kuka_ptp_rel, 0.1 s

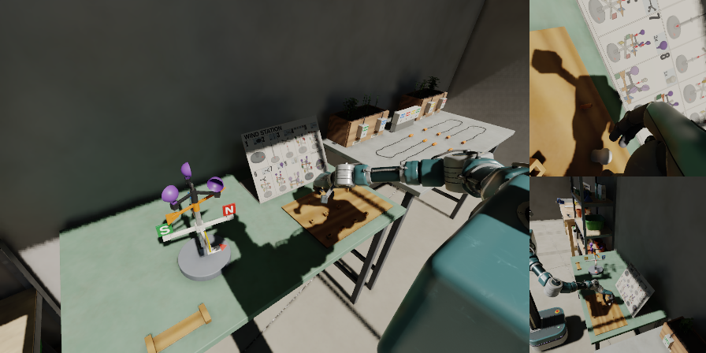R joints 50 59 -76 79 24 -43 35, 607 -424 40, 6 -47 -88, 99 12 1, 35, tips 15 22 124, 23 72 126, 6 72 125, -10 40 67, -22 39 60. Torso joints 732. Base. Camera 88 270 683, 67 -49 -56, -58 -81 2

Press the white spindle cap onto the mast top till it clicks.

PTP_REL {A1 -0.28, A2 -0.21, A3 0.01, A4 -0.61, A5 -0.23, A6 0.51, A7 0.12}
GRIP(35.0)
